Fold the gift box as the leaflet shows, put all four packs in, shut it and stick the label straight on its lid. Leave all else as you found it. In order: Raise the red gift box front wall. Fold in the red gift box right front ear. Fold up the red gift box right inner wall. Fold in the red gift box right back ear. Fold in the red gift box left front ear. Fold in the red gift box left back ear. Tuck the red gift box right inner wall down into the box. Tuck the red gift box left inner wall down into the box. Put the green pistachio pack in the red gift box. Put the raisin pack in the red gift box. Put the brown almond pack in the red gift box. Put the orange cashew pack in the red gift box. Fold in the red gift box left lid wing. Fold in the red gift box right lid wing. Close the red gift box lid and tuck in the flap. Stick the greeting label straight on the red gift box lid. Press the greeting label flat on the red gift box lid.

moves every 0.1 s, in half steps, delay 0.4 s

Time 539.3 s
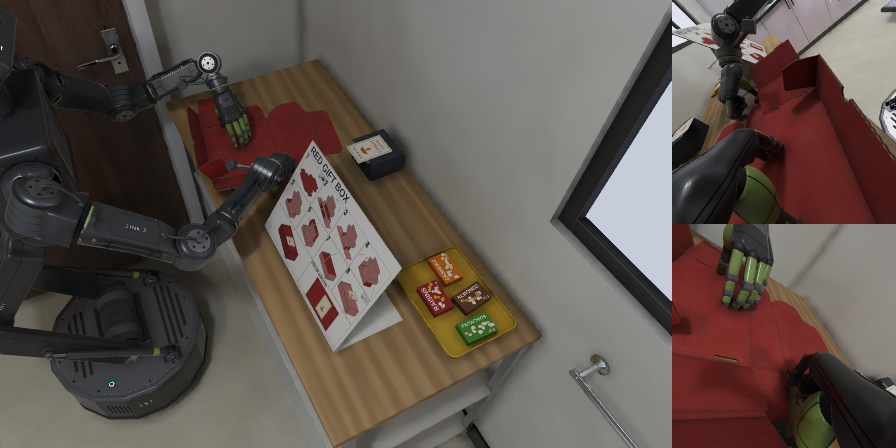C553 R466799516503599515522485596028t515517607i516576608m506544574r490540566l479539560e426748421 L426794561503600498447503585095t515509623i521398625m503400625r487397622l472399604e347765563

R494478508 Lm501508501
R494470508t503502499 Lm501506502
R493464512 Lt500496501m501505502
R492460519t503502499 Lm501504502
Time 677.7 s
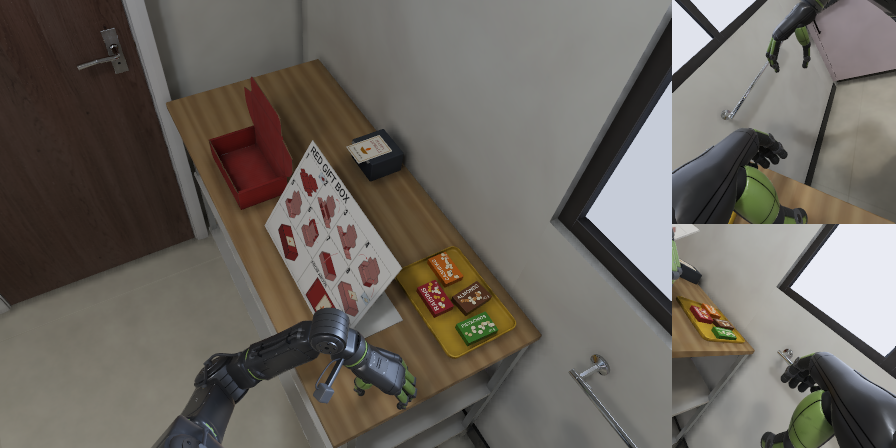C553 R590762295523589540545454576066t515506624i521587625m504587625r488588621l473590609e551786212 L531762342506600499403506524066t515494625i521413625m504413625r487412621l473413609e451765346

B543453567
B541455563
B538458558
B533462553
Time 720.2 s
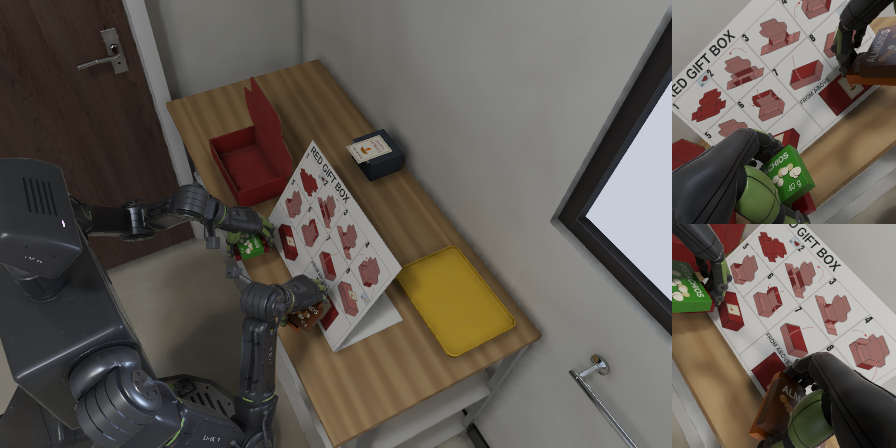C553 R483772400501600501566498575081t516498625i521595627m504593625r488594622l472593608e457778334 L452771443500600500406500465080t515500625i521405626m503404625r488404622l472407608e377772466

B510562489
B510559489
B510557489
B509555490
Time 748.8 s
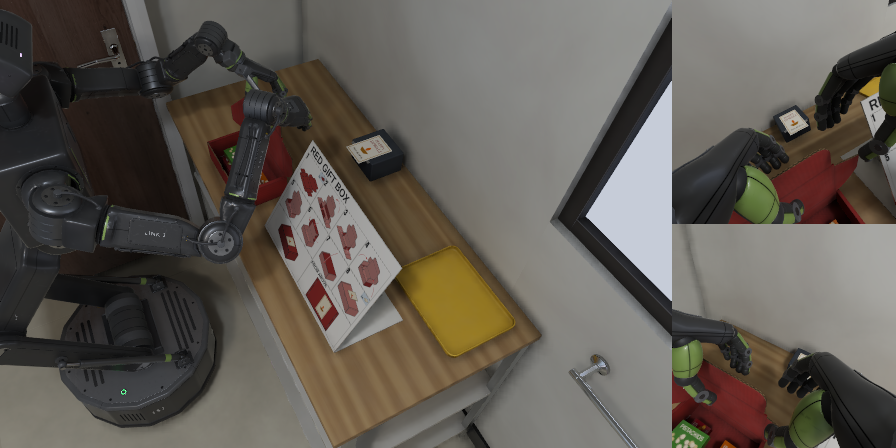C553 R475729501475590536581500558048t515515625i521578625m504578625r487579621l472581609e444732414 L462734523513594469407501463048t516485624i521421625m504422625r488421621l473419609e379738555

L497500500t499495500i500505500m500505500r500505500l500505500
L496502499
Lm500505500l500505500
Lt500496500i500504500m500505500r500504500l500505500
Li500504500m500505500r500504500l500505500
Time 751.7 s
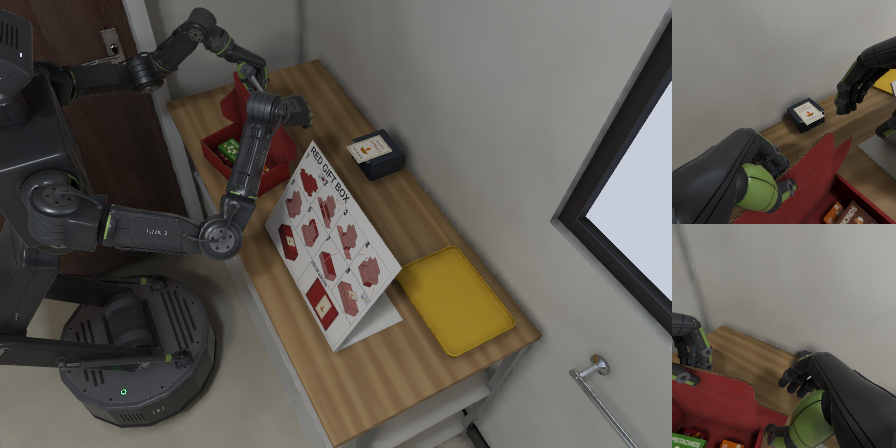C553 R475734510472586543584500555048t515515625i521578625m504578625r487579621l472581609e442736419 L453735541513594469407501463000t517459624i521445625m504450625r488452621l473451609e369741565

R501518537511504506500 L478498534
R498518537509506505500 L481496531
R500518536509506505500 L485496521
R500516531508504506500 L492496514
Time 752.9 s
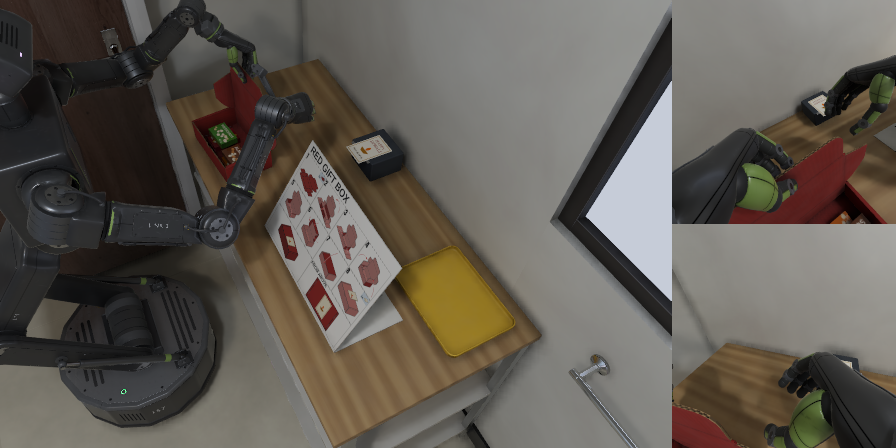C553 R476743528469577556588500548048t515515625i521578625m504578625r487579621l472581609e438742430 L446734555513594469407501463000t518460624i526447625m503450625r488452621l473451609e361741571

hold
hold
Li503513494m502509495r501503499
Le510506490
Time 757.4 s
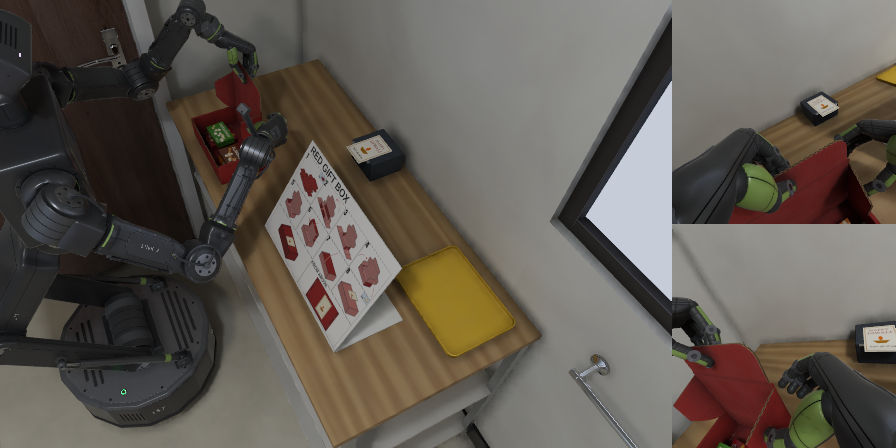C553 R456756530454553571584500554045t514514624i521574625m504575625r487575621l472576609e426763421 L446735555513594469407501464000t516460624i521448625m505450626r488452621l473451609e365746565

R493498515i500495500m500495500r500495500l500495500
R494498513i500495500m500495500r500495500l500495500
R494498513t502500500i500494500m500495500r500495500l500495500e507492508
R497498513i500494500m500495500r500495500l500495500e511488506
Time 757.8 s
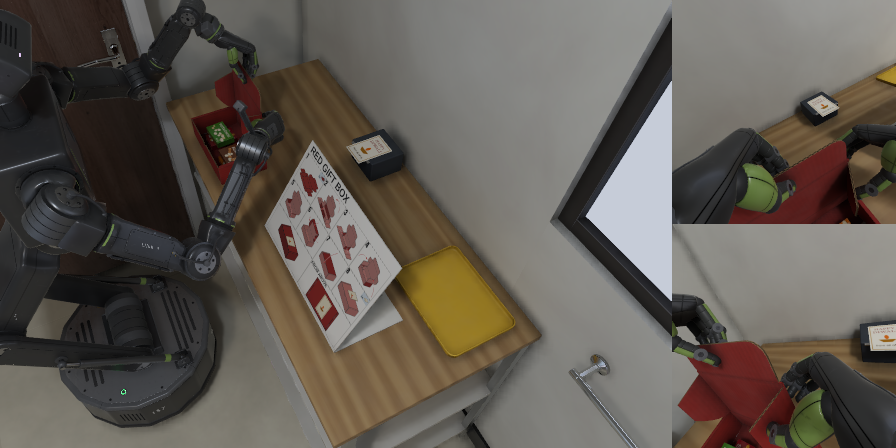C553 R454756532454553571584500555035t513518624i521568625m504569625r487569621l472570609e425763423 L446735555513594469407501464000t515460624i519448624m504449626r488451621l473451609e365746565

R500498513i500494500m500495500r500495500l500495500e511488506
R501498511i500494500m500495500r500495500l500495500e510486503
R502498510i500494500m500495500r500495500l500495500e509486505
R502496510i500494500m500495500r500495500l500495500
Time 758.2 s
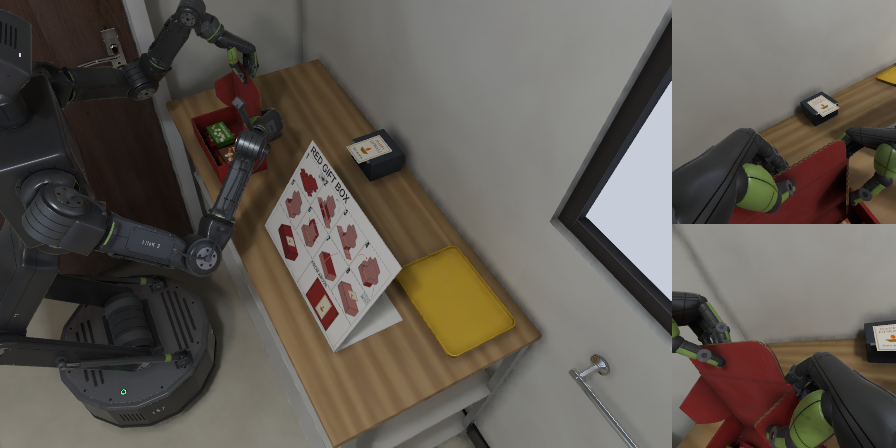C553 R453756535454553571584500555032t513515624i521562626m504563625r487563622l472564609e426762425 L446735555514594469407501464000t515460624i519448624m504449626r488451621l473451609e365746565

R501498508i500494500m500495500r500495500l500495500
Rm500495500r500495500l500496500 Lt496475488r501506497
Rt502509499i499497498m500499499r500493500l500494500
Rt502519497i499493496m501498498
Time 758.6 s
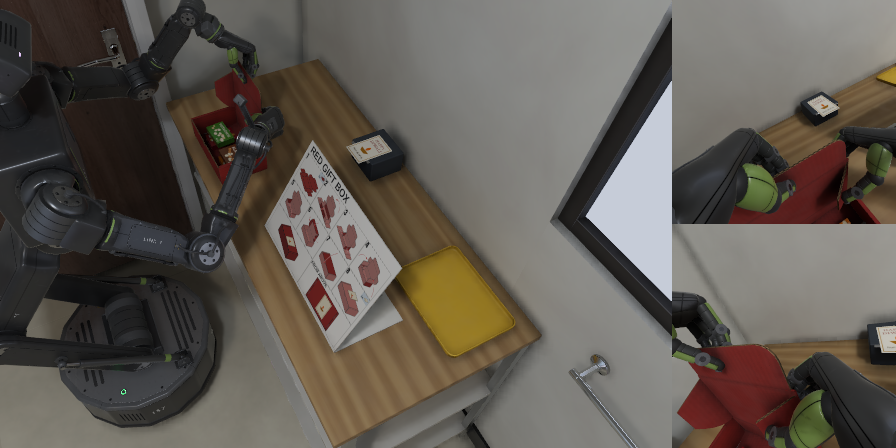C553 R454756538454553571584500554025t514515624i521554626m504556625r487557622l472557609e428760426 L446735555514594469407501464000t515460624i519448624m504449626r488451621l473451609e365746565

Rt503528494i499489494m501497497
Rt502526493i499487494m500496497
R500496497t501517495i498486493m500496498
Rt501516495i498484492
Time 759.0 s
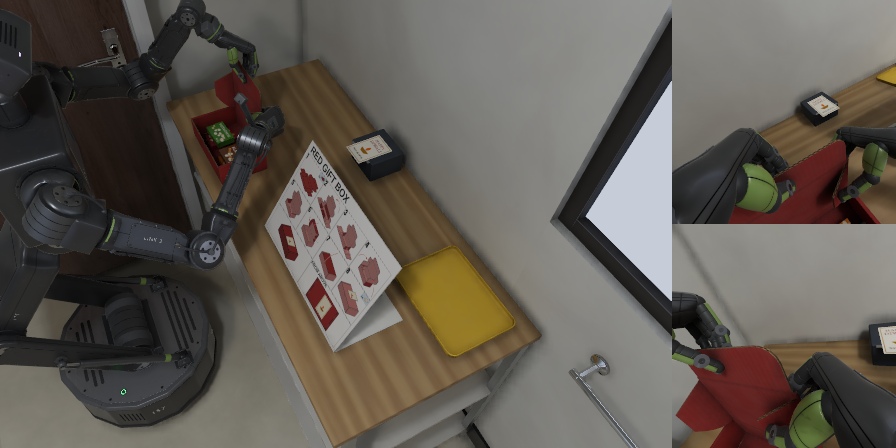C553 R454756539454553571584500554016t515520624i521550625m504553624r487549622l472551609e428760426 L446735555514594469407501464000t515460624i519448624m504449626r488452621l473451609e365746565

Rt501517494
Rt501522493i495480491m500493499r500499500l500499500
Ri498479491
Rt502523493i498479490m501492498
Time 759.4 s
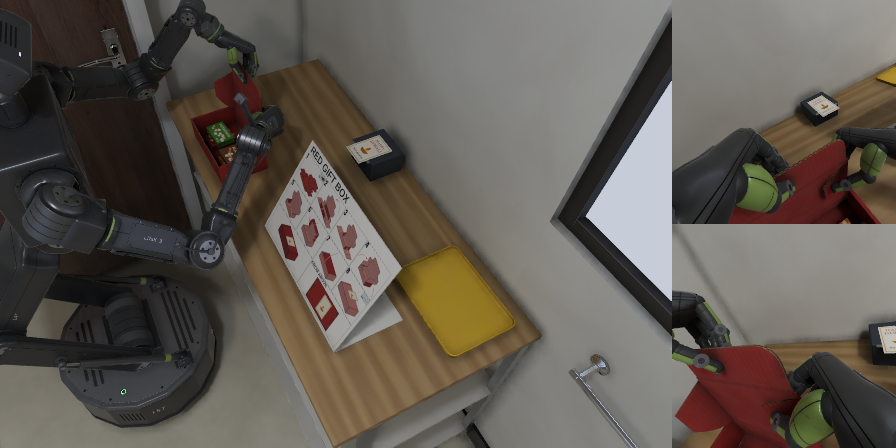C553 R454757539454553571584500554004t516530623i523549624m504549622r487548622l472550609e428760427 L446735555514594469407501464000t515460624i519448624m504450626r488452621l473451609e365746565

hold
Rt502525491
Rt501522493i498484492m500495497
R493498497499504502500t500509498i499493497m499498499
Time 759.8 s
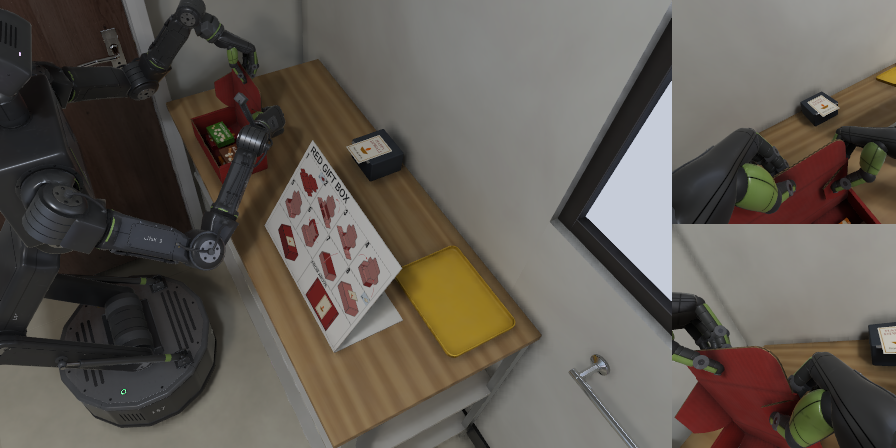C553 R455756539454553572584500554003t515529623i521547625m504546624r487547622l472549609e428760427 L446735555513594469407501464000t515460624i519448624m504450626r488452621l473451609e365746565

R488498493496510505500t500499500i500501500m500501500r500501500l500501500
R485498490498510506500t500497500i500502501m500502500r500503500l500503500
R486498489498508506500t500495500i500504501m500504500r499506501l500505500
R489498488497506503500t500487500i501520499m500521502r499524501l499521501 Lt495474488
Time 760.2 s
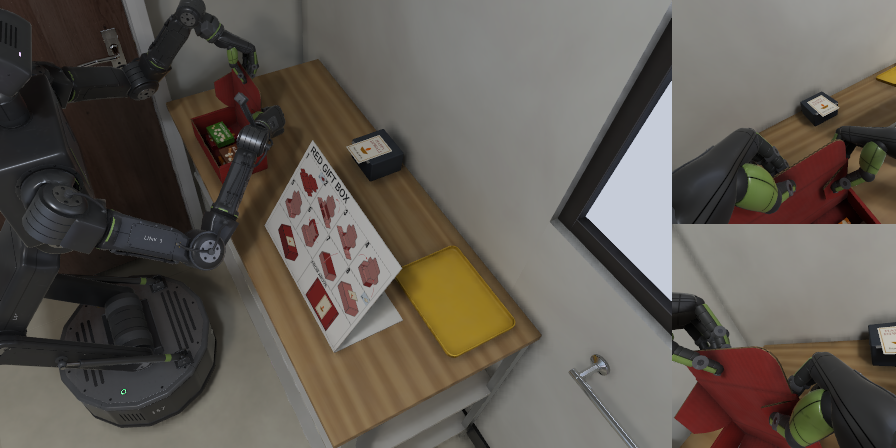C553 R454756539455553572585500553003t515529624i521548625m505547624r487547622l472549609e427760426 L446735555513594469407501464000t515460624i519448624m504450626r488452621l473451609e365746565

R491498485t501478499i499531497m500528500r499532498l499525501
R495500483t501478499i499529496m499522498r501521498
R500500484t501484499i499513500m499512499r502510499l501512499
R503500484t502492499i500500501m499503500r501501500l501507499
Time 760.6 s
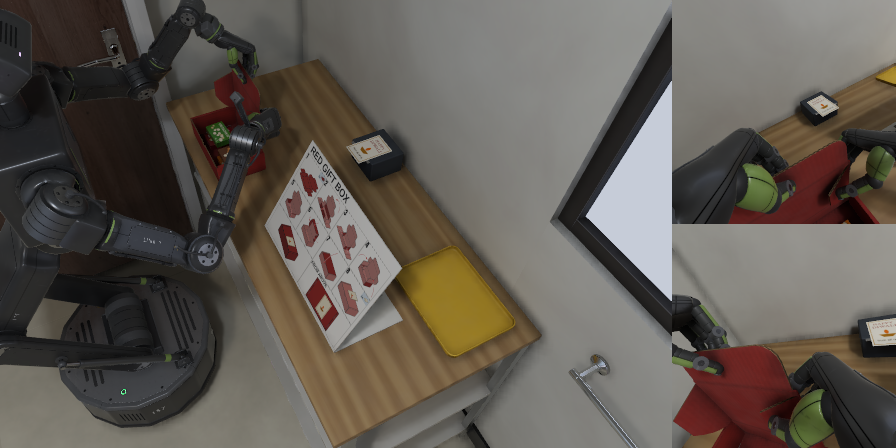C553 R452756537458553574588504547019t514522624i521557627m505557626r486557623l472557610e426762425 L446735554513594469407501464000t515460624i519448624m504450626r488452621l473451609e365746565

R504498483t502498500i500495502
R505498484t500505501m500499500
R505498484t499509501
R508498483
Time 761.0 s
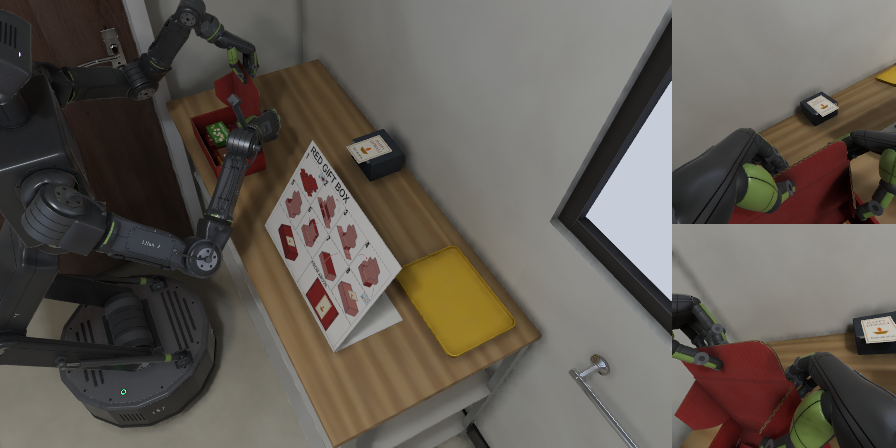C553 R452756533458553574588504547066t516500623i521582625m504579625r488579621l472579610e426762422 L446735555513594469407501464000t515460624i519448624m504450626r488452621l473451609e365746565

R509498482t499505501
R511496473498500499500
R510496459494500495500
R500494449483500486500t500503500
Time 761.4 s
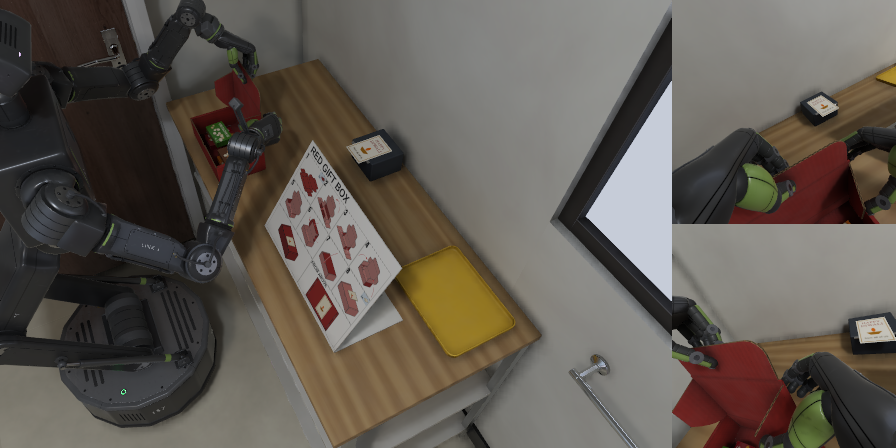C553 R454756530458553574588504547057t516506624i521578626m504578625r487579621l472581609e426763419 L446735555514594469407501464000t515460624i519448624m504450626r488452621l473451609e365746565

R487490443472500475500t500506500
R481474444469496462500t500507500 L503502493
R486460445472490455500 L513502484
R490452446472486452500 L518504478
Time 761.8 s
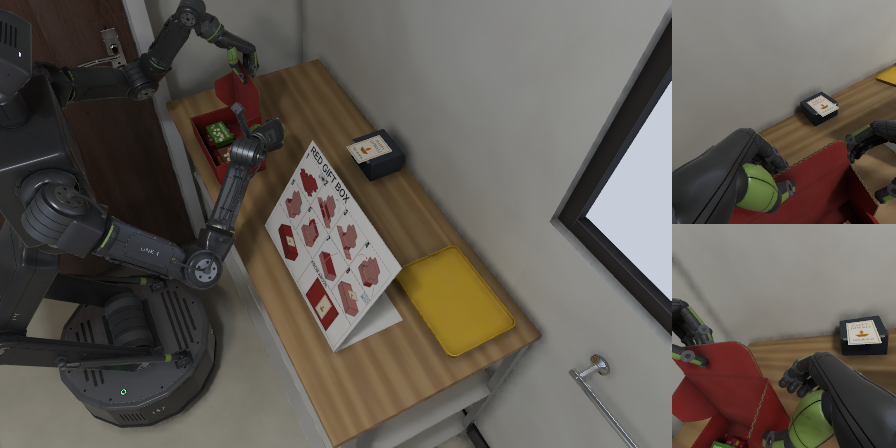C553 R456756522461560570588503547055t515508625i521578626m504578625r487579621l472581609e428761413 L446735555513594469407501464000t515460624i519448624m504450626r488452621l473451609e365746565

R493454448472488452500 L520502478
R495468465481492466500 L520502478
R497486485 L519502479
L513502484
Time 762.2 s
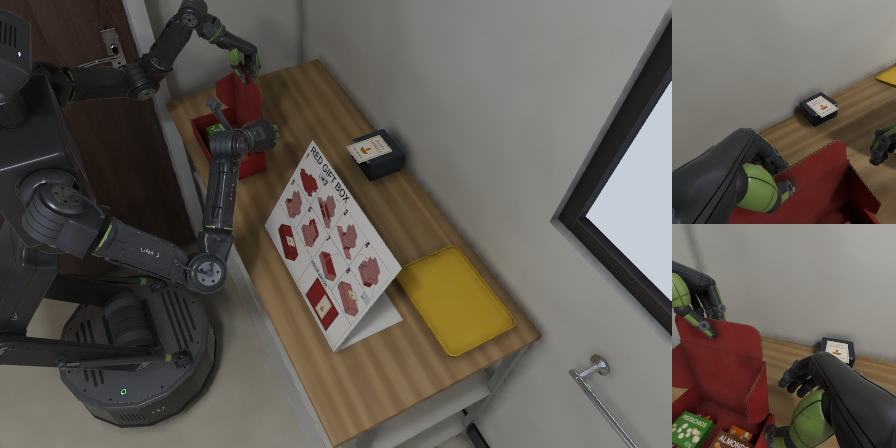C553 R453749509481583552584486553048t515515625i521578626m504578625r487579621l472581609e434752406 L448735553513594468407501464000t515460624i519448624m504450626r488452621l473451609e367746563

hold
hold
hold
hold
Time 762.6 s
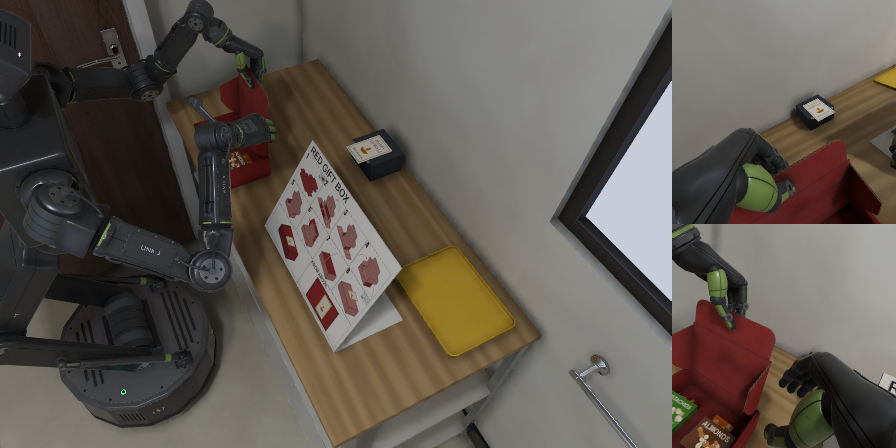C553 R453745504492589544579479557048t515515625i521578626m504578625r487579621l472581609e437748404 L452735549513594469407501464000t515460624i519448624m504450626r488452621l473451609e370745561

hold
R497500500
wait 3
L486500492503500493500
L476500486508502483500
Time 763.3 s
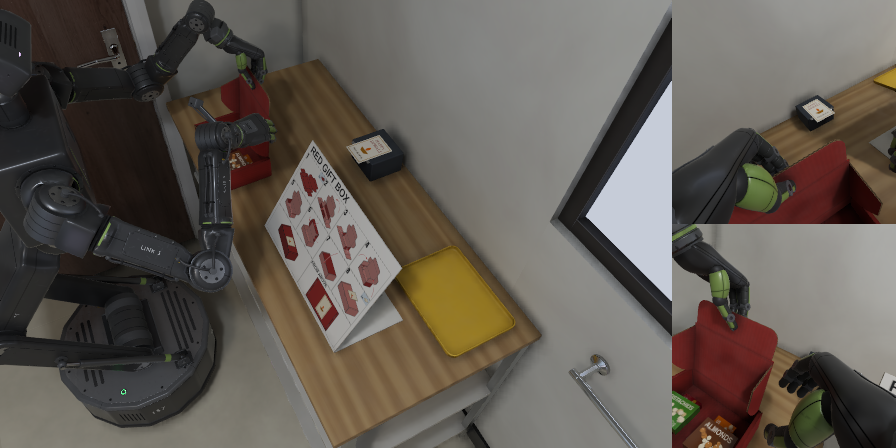C553 R453746505491589544579479557048t515515625i521578626m504578625r487579621l472581609e437748405 L452735549513594469407501464000t515460624i519448624m504450626r488452621l473451609e370745561

L473500483511502480500t494475488r501507496
L473500483511502480500
L474500484511502480500
L474502484513500477500
L471504485517500470500
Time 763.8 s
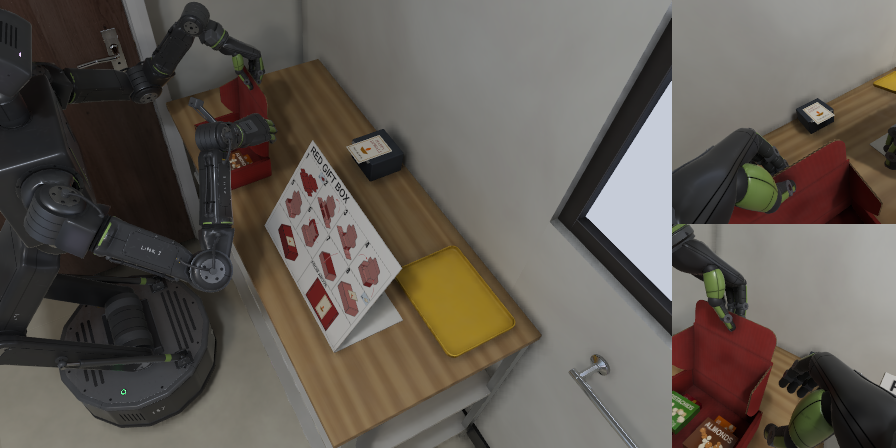C553 R453746505491589544579479557048t515515625i521578626m504578625r487579621l472581609e437748405 L449735547520594472407510465000t515460624i519447624m504450626r488452621l473451609e366750562

L470506483519500464500
L470508483521500461500
L471512485521500461500
L473514483520500462500
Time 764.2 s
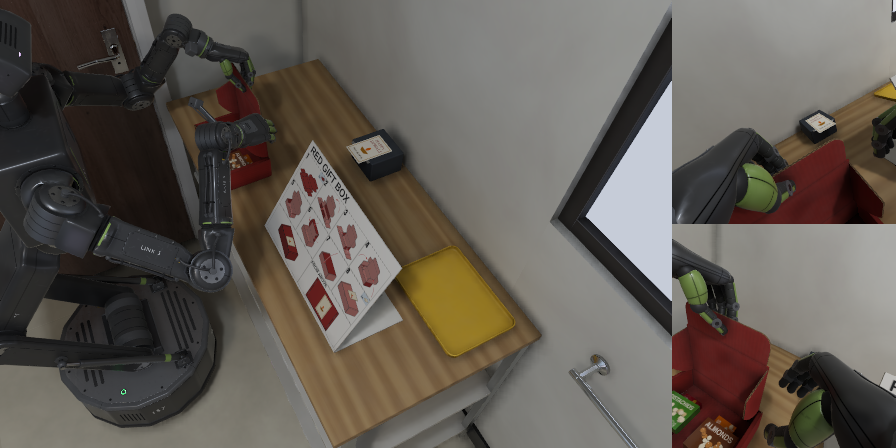C553 R453746505491589544579479557048t515515625i521578626m504578625r487579621l472581609e437748405 L445735545536591480410529467000t515460624i519447625m504450626r487453621l473451609e357758562

L474518484520500462500
R500498500 L476522486519500464500t494477489i501516493r503507497
L479524488518500465500
L485528490518500468500
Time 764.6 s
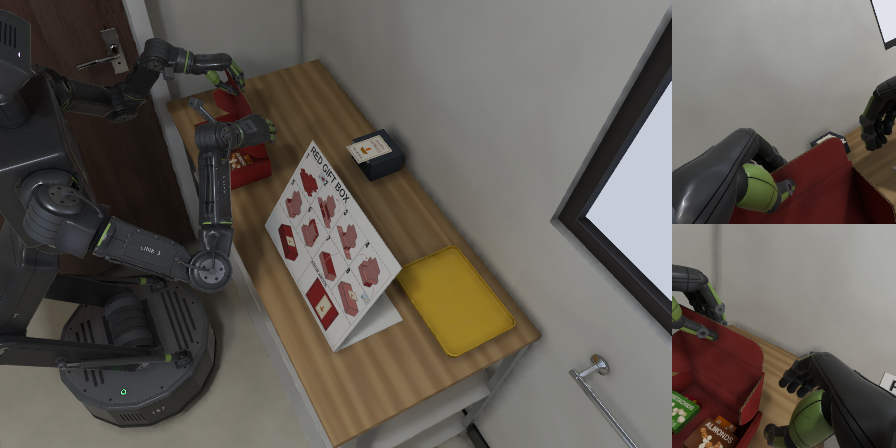C553 R453745505491589544579479557048t515515625i521578626m504578625r487579621l472581609e437748405 L439736542562579493423558474000t515459623i519446625m504449626r487453621l473451609e340769559

L491530492516498474500i500516493r501506496
L498526496508498486500
Lt493479490l500501499
L509518502499500502500
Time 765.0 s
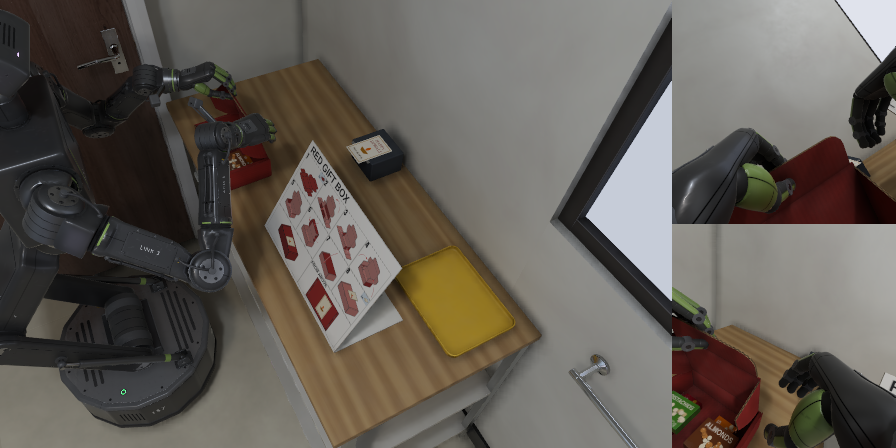C553 R453745505491589544579479557048t515515625i521578626m504578625r487579621l472581609e437748405 L435737540581559503442580484000t515459623i520445625m504449626r488452621l473451609e323778551

hold
hold
L503522500508500486500
L501528498517500470500
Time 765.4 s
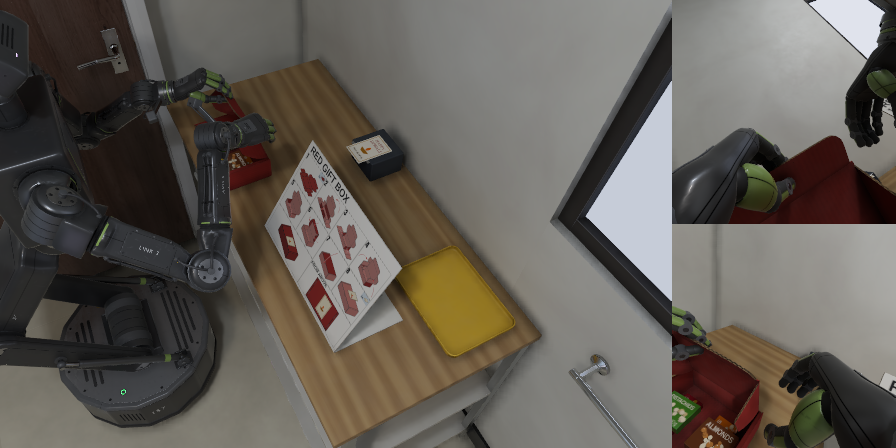C553 R453745505491589544579479557048t515515625i521578626m504578625r487579621l472581609e437748405 L433739539587550506451587489000t516458623i522444626m504449626r488452621l473451609e319780547

L501532498515498471500m500510494r501505497l501501500
L504532501509498482500
L509532502
R502500501 L512530504500500500500t494480491m502509496
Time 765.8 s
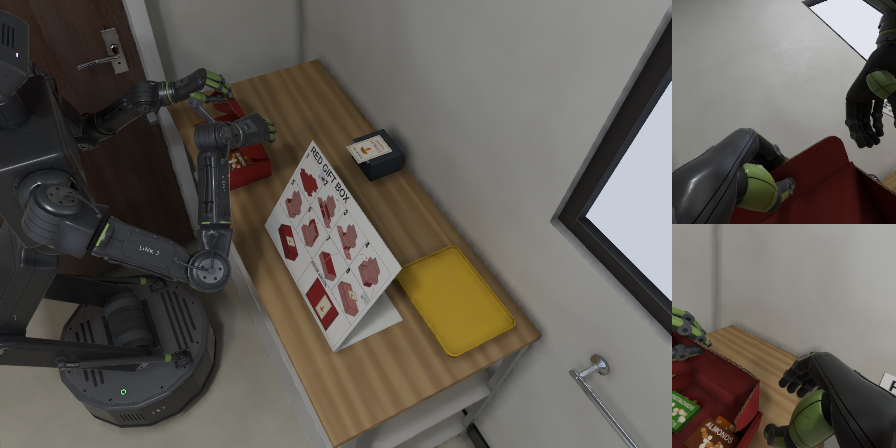C553 R453745505491589544579479557048t515515625i521578626m504578625r487579621l472581609e437748405 L433739539591542508459591493000t515458623i522444626m504449626r488452621l472451609e315783542

L512524504
L509518505i498514494
hold
Lt496477489r501506497
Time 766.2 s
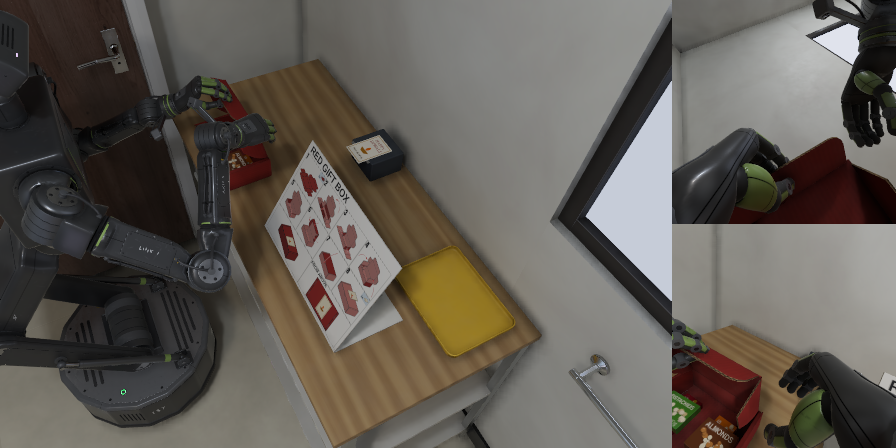C553 R453745504491589544579479557048t515515625i521578626m504578625r487579621l472581609e437748405 L433742539595529510471596499000t514458623i522445625m501448626r488450621l473451609e312785535

Lt497483493i500510496m502508497r500504498
L504518501494498511500t499494498i500503499m501503499r500502499
L504524501491498518500t500501500i500499500m500499500r500499500l500499500
L506528502491500518500t500503500i500497500m499497500r500497500l500496500
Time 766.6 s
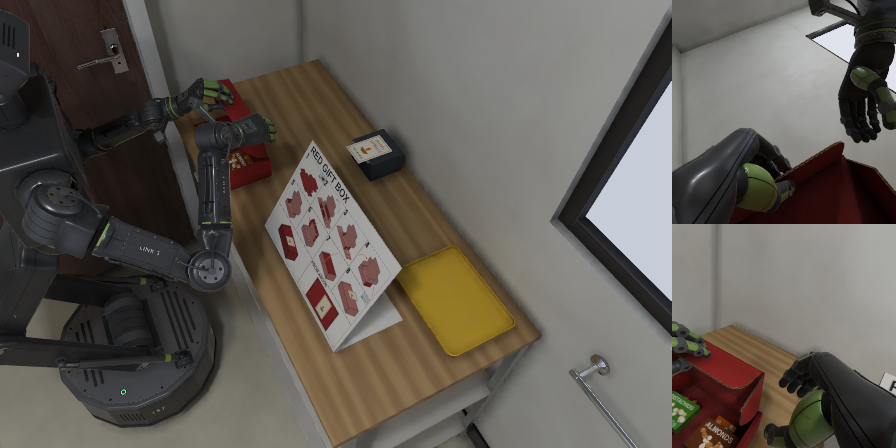C553 R453745505491589544579479557048t515515625i521578626m504578625r487579621l472581609e437748405 L434743539595528510472596499000t514460624i520446625m502448626r488450621l473452609e312785535

L509530502492500514500t500504500i500495500m499496500r500496500l500495500
L510532503493500512500t501508500i500492500m500494498r500495500l499482501
L512530504494500511500t501508500i500492500m503495497r501494499l500488500
L510524503i500496500m503498497r501495499l500492500
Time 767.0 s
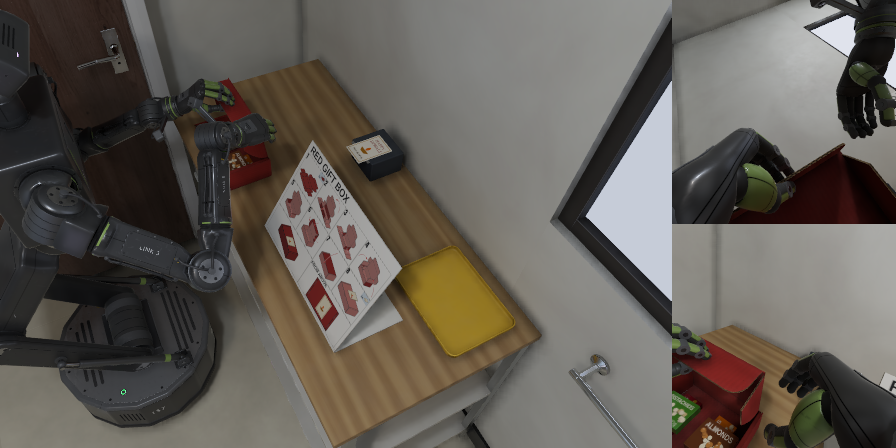C553 R453745505491589544579479557048t515515625i521578626m504578625r487579621l472581609e437748405 L434746539593536510464593496005t514463624i521443625m501443627r488445622l473450609e312784537

Lt501500500i500501500m503502497r501500498l500498500
Lm503506497r501503498l500499500
Li500503500m502508497r500505498
Lm501508498r500505498
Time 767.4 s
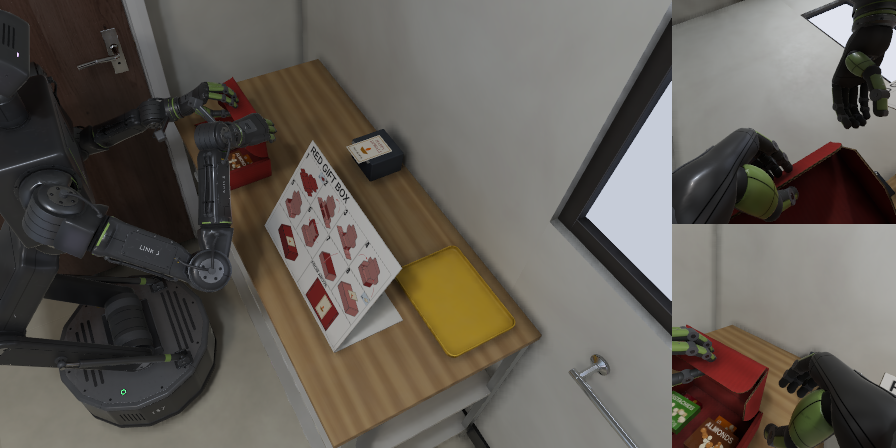C553 R453745505491589544579479557048t515515625i521578626m504578625r487579621l472581609e437748405 L435750540591540509460592494023t515471624i521435625m503431626r487432623l473436609e313784537

Li500502500m500508499r500506499
Lm500508499r500506499
Lm500509499
Li500499500m500505499r500502499
